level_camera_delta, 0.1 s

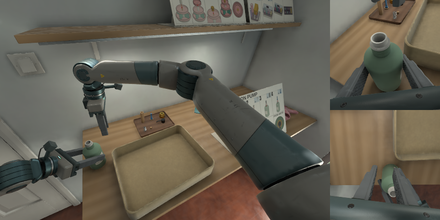R -262 412 422, -5 100 -2, 30 0 -95, 37. L -316 521 375, 42 57 70, 86 0 -51, 71. Head -14 36. Camera 586, 0 59 81, 100 0 0

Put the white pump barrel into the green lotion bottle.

R551509556501501498500 L500501500500500500489 E501500
